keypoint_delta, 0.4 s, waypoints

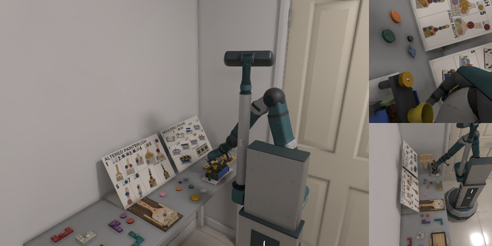R 164 772 1409, 12 92 37, -95 0 30, 19, tips 16 23 124, 15 70 126, 7 45 62. Base. Camera 870, -1 33 94, 100 3 0

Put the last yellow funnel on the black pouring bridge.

R500500500510500497490500503t500493500i500508500m500499506 B500500500
